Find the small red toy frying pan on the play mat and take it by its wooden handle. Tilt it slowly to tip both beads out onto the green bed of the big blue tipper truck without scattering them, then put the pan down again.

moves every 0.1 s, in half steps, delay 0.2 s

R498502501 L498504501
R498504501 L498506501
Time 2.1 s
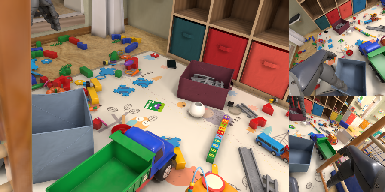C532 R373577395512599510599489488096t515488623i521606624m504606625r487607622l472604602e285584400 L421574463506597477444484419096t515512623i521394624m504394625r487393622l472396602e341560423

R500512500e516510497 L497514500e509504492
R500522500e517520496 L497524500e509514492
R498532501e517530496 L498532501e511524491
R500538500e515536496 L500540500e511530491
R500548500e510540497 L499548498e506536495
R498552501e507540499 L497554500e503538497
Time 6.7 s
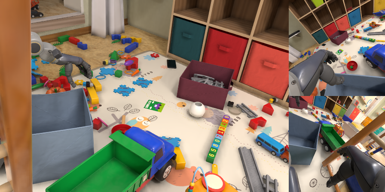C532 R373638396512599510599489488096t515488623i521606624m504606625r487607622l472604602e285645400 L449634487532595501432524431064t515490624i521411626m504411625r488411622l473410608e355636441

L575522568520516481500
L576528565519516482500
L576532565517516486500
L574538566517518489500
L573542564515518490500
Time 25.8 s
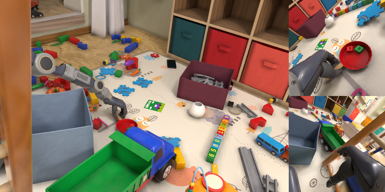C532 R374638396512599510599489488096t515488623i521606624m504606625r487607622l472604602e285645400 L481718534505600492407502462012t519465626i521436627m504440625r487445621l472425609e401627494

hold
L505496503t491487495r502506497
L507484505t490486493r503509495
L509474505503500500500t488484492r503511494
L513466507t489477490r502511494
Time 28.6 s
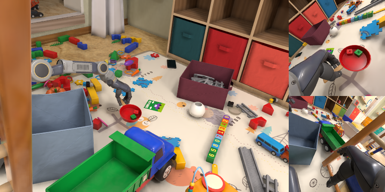C532 R374638396512599510599489488096t515488623i521606624m504606625r487607622l472604602e285645400 L487690535504600492405502468013t514470625i522439626m504444624r488449618l472425609e401629484

L505406462497522500500e515490483
L504410451497524500500e516488482
L502414442498528501500
L501424432498530501500
L502432423496532501500
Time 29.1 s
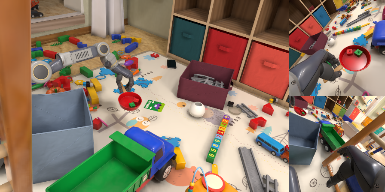C532 R374638396512599510599489488096t515488623i521606624m504606625r487607622l472604602e285644400 L488665525502600491401501487013t514470625i522439626m504444624r488449618l472425609e403628480

L502442416496532501500
L502450413497532500500
L501458409496534501500
L501462409496534501500
L501468409496534501500
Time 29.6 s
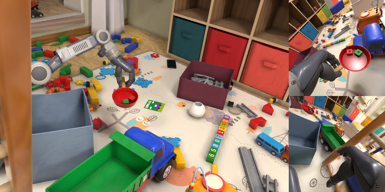C532 R374638396512599510599489488096t515488623i521606624m504606625r487607622l472604602e285644400 L488648503499599489401501517013t514470625i522439626m504444624r488449618l472425609e405626475

L504472409497534500500
L505478408498532501500
L504482407496532501500
L503486405496534501500
L504490404497534500500
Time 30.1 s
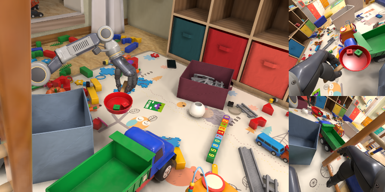C532 R374638396512599510599489488096t515488623i521606624m504606625r487607622l472604602e285644400 L489640478494599488412500547013t514470625i522439626m504444624r488449618l472425609e408623470

L505494401497532500500
L502500401496532501500
L502506401497532500500
L502512398497532500500
L501518396497530500500
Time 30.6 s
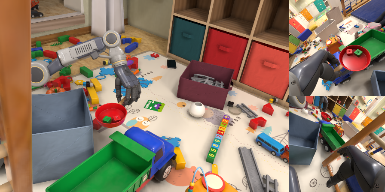C532 R374638396512599510599489488096t515488623i521606624m504606625r487607622l472604602e285644400 L490639451489599488431501572013t514470625i522439626m504444624r488449618l472425609e410619463

L498524399497528500500
L495528409497524500500
L494530420497520500500
L494530433498516501500
L495526443498514501500
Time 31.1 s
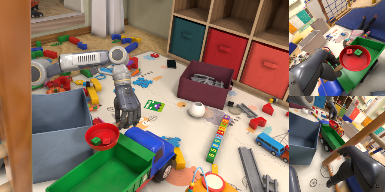C532 R374638396512599510599489488096t515488623i521606624m504606625r487607622l472604602e285644400 L489645424486598490452502588013t514470625i522439626m504444624r488449618l472425609e413614456

L495522455499510498500
L498516468499506498500
L497510484
hold
L500500500
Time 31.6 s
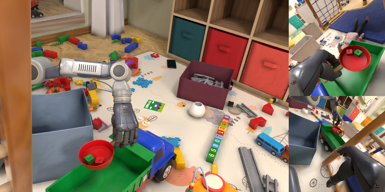C532 R374638396512599510599489488096t515488623i521606624m504606625r487607622l472604602e285644400 L488652412485598491461502592013t514470625i522439626m504444624r488449618l472425609e414611454

hold
hold
L501496502502500496500
L501492502505500491500
L501488502510500487500
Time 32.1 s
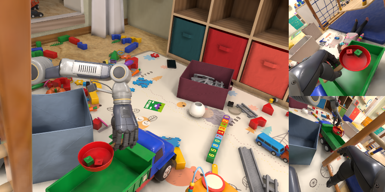C532 R374638396512599510599489488096t515488623i521606624m504606625r487607622l472604602e285644400 L488652411485598491461502592013t514470625i522439626m504444624r488449618l472425609e414611454

L504486502512500483500
L505488503515500480500
L507488505515500477500e484512487
L507490505517500476500
L505492503517500476500
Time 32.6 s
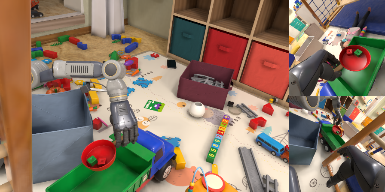C532 R374638396512599510599489488096t515488623i521606624m504606625r487607622l472604602e285644400 L490649413500600502461498592013t514470625i522439626m504444624r488449618l472425609e410615452

L505494503517500476500
L504496502517502476500
L503500503515500475500
L503502503515500475500
L503504500517500476500
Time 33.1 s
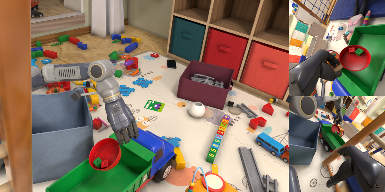C532 R374638396512599510599489488096t515488623i521606624m504606625r487607622l472604602e285644400 L492647414526595519460493591013t514470625i522439626m504444624r488449618l472425609e403622451

L503504500517500476500
L501506502517500476500
L498508501517500476500
L497510500517500476500
L499512498515500475500
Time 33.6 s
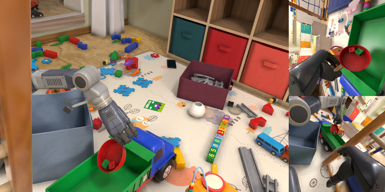C532 R374638396512599510599489488096t515488623i521606624m504606625r487607622l472604602e285644400 L494648415546582533458488590013t514470625i522439626m504444624r488449618l472425609e396628453

L497512497515500475500
L495514497517500476500
L492512496517500476500
L493512495515500477500
L492512493514500479500
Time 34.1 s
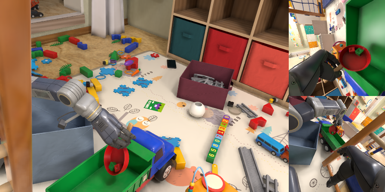C532 R373638396512599510599489488096t515488623i521606624m504606625r487607622l472604602e285644400 L493651415563564545454484587013t514469625i522439626m504444624r488449619l472425609e388634455

L491514495513500481500
L491512495512502483500
L492510493512502483500
L492510493510500484500
L491510495509498485500
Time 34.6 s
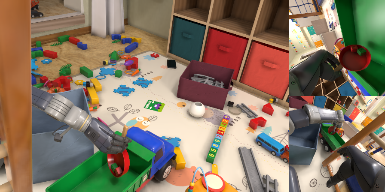C532 R373638396512599510599489488096t515488623i521606624m504606625r487607622l472604602e285644400 L492653414573546551452482586013t514469625i522439626m504444624r488449619l472425609e383637457

L491508495510498487500
L492508493508500488500
L492508493508500488500
L489508493508500488500
L488506492508500488500
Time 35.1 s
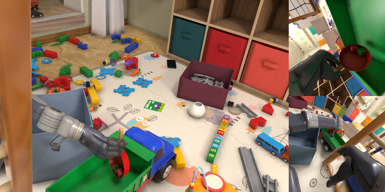C532 R373638396512599510599489488096t515488623i521606624m504606625r487607622l472604602e285644400 L490655413578532554449481584013t514469625i522439626m504444624r488449619l472425609e380638458

L488504492508500488500
L488504492508500488500
L485504491508500488500
L484504490508500488500
L486502489507500487500
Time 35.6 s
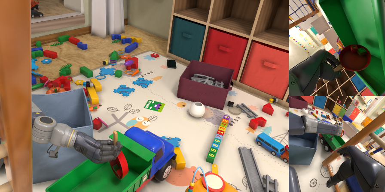C532 R373638396512599510599489488096t515488623i521606624m504606625r487607622l472604602e285644400 L486655411580519556447480582013t514469625i522439626m504444624r488449619l472425609e378639459

L487502490507500487500
L487504490508500488500
L487506490508500488500
L487506490508500488500
L487506490508500488500
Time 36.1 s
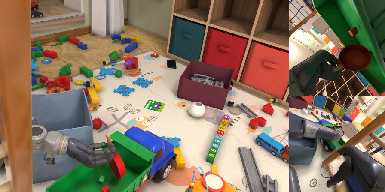C532 R373638396512599510599489488096t515488623i521606624m504606625r487607622l472604602e285644400 L483656408582505557445480581013t514469625i522439626m504444624r488449619l472425609e378639459

L487506490508500488500
hold
hold
L500500500
hold
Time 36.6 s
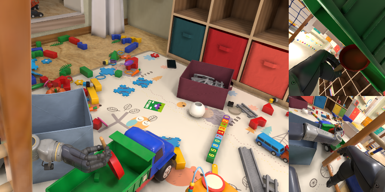C532 R373638396512599510599489488096t515488623i521606624m504606625r487607622l472604602e285644400 L480656406582496557443480580013t514469625i522439626m504444624r488449619l472425609e378639458

hold
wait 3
L499502498500500497500
hold
hold
L502500499500500500500
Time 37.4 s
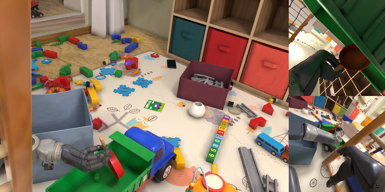C532 R373638396512599510599489488096t515488623i521606624m504606625r487607622l472604602e285644400 L480656406582495557443480580013t514469625i522439626m504444624r488449619l472425609e378639458

hold
L500500500498500501500
L505496503497500505500
L512492508493500511500
L519488513489498514500
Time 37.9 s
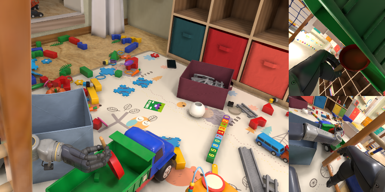C532 R373638396512599510599489488096t515488623i521606624m504606625r487607622l472604602e285644400 L480656406582498557444480580013t514469625i522439626m504444624r488449619l472425609e378639458

L521486514485498520500
L524482517482500525500
L525476518480500529500
L527474517480500529500
L524472514478500530500
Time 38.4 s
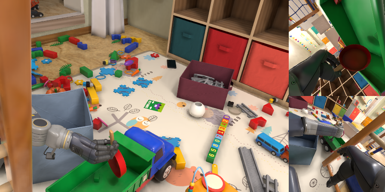C532 R373638396512599510599489488096t515488623i521606624m504606625r487607622l472604602e285644400 L486652411579523556447481582013t514469625i522439626m504444624r488449619l472425609e378639458

L520474515478500530500
L517472512478500530500
L515472509478500530500
L512472508478500530500
L509472508478500530500
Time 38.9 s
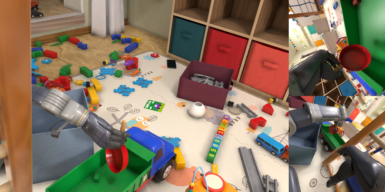C532 R373638396512599510599489488096t515488623i521606624m504606625r487607622l472604602e285644400 L491645414568555548452483586013t514469625i522439626m504444624r488449619l472425609e386635454

L507474505478500530500
L505476503478500530500e543464473
L504478505478500530500
L502478506478500530500
L503480510478498530500
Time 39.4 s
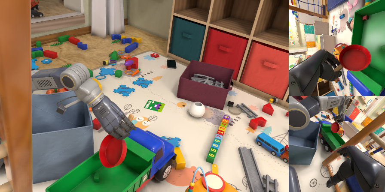C532 R373638396512599510599489488096t515488623i521606624m504606625r487607622l472604602e285645400 L493639415548581534457488589013t514469625i522439626m504444624r488449619l472425609e395627450

L501484514478496530500
L501486520478496530500
L500488526478494530500
L501492536477492529500
L501496548477490529500
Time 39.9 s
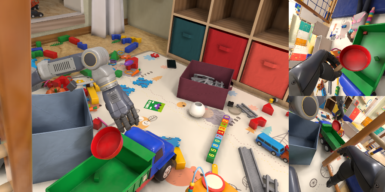C532 R374638396512599510599489488096t515488623i521606624m504606625r487607622l472604602e285645400 L492636419522596517457494590013t514469625i522439626m504444624r488449619l472425609e405619449

L499496560477486526500
L498498574480480524500
L498502587481476521500
L497502598485472517500
L495504605490468513500
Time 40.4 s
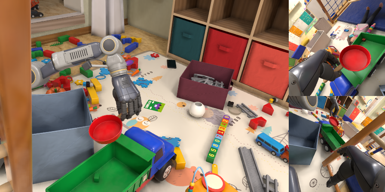C532 R374638396512599510599489488096t515488623i521606624m504606625r487607622l472604602e285645400 L491635436498600498444501583013t514469625i522439626m504444624r488449619l472425609e411616455

L492504607492466509500
L490506608494464505500
L492506607497464503500
L490510606500464503500
L490514606501464502500e499506521
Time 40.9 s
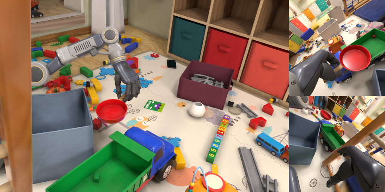C532 R374638396512599510599489488096t515488623i521606624m504606625r487607622l472604602e285645400 L489637465493599488420501560013t514469625i522439626m504444624r488449619l472425609e410620464

L493516606503464500500
L495520605503462500500
L495526602502462499500
L497532601503464497500
L498540599504464499500
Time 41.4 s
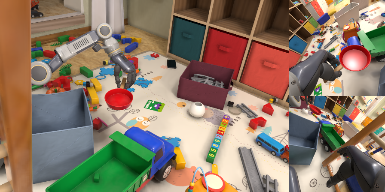C532 R374638396512599510599489488096t515488623i521606624m504606625r487607622l472604602e285645400 L487642493496599487404500529013t514469625i522439626m504444624r488449619l472425609e408624471

L500548595504466499500
L500554592502466499500
L501560587502466499500
L501568581504468499500
L501578571503470497500
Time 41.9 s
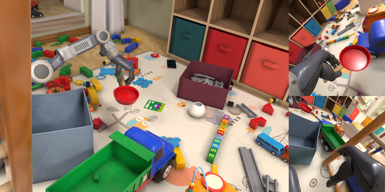C532 R374638396512599510599489488096t515488623i521606624m504606625r487607622l472604602e285645400 L488656519501599489400500496013t514469625i522439626m504444624r488449619l472425609e406626478

L501586561503472497500
L498594545502476499500
L496600534502480499500
L494604521502484499500
L492606509503486497500
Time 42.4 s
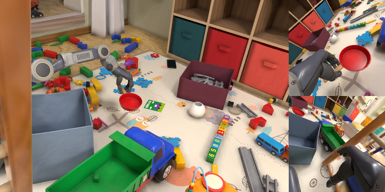C532 R374638396512599510599489488096t515488623i521606624m504606625r487607622l472604602e285645400 L487680535503600491404501472013t514469625i522439626m504444624r488449619l472425609e403628483

L489602499502490499500
L487596493502492499500
L488582492
L487568493502498499500
L489554496
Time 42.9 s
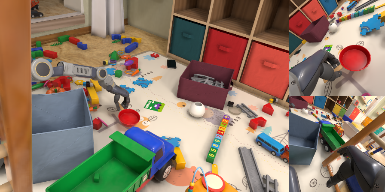C532 R374638396512599510599489488096t515488623i521606624m504606625r487607622l472604602e285645400 L484706535504600493407501463013t514469625i522439626m504444624r488449619l472425609e401629487

L492546496
L495536497
L495530497
L497520500500500500500
L501510502
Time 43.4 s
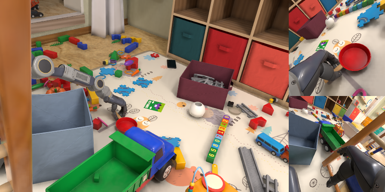C532 R373638396512599510599489488096t515488623i521606624m504606625r487607622l472604602e285645400 L481717534505600493407502463013t514469625i522439626m504443624r487448619l472425609e401628491

hold
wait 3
L505506503
hold
L503506503
hold
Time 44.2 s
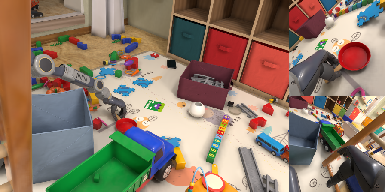C532 R374638396512599510599489488096t515488623i521606624m504606625r487607622l472604602e285645400 L481718534505600493407502462013t513469625i522438626m504443624r487448620l472425609e401627493

hold
L503504503t495477491i500507498m500505497r501502499
L503502503t498492498i500502500m500502500r500501500
Lt500501500i500499500m500499500r500500499l500499500
L504502502t500503500i500498500m500499500r500500499l500497500
L505500503t500503500i500497500m500497500r500498499l500496500
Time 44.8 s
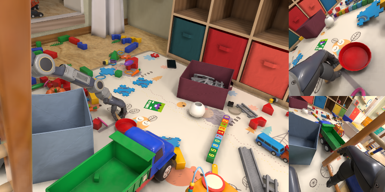C532 R374638396512599510599489488096t515488623i521606624m504606625r487607622l472604602e285645400 L481718534505600493407502462014t513469625i522438626m503442624r487446621l472425609e401627493

L505498503t500503500i500496500m500496500r500496500l500495500
L505488503t500509499i499490499m500488500r500488501l500489500
L508476504t501515499i499484499m500480501r500477502l501487498e500506469
L513456507502500499500t501517499i499482499r500480502l501487496
L516440510502498496500m500486501r501487501l500492497
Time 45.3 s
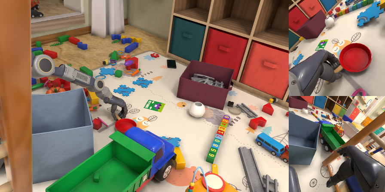C532 R374638396512599510599489488096t515488623i521606624m504606625r487607622l472604602e285645400 L482715534505600493407502463032t514478625i521429626m504433625r487437620l472413610e401628490

L519426510507498489500m500493500r500493500l500497499
L522416511510498484500i500499500r500493500l499499500
L520416509515498477500r500494500l500502501
L519422508517498473500l500503501
L514432504519498469500l500505502
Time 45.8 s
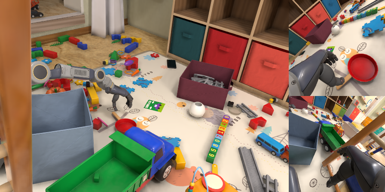C532 R374638396512599510599489488096t515488623i521606624m504606625r487607622l472604602e285645400 L487696537514599499409513461062t515492624i521414625m503415626r487416622l472406607e397632480

L509442505519498469500
L507456505517498473500l500503501
L505466503515498477500l499500500
L504478502510498481500l500499500
L503486500507498487500l500501500
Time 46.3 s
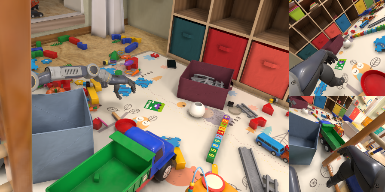C532 R373638396512599510599489488096t515488623i521606624m504606625r487607622l472604602e285645400 L491679538539591516416542464063t515492624i521415625m503415625r488414622l472411609e387638475

Ll501501500
Ll500501500
Ll500500499
Ll500500499
L500502503l500500499
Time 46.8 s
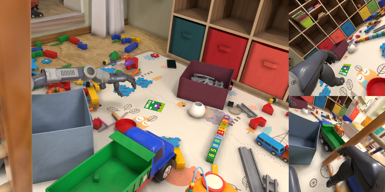C532 R374638396512599510599489488096t515488623i521606624m504606625r487607622l472604602e285645400 L491676538545587521420550466063t515492624i521415625m503415625r488414622l473415610e385639475

Ll499494498
L500500503
L500498503
Ll499496499
Ll500500499
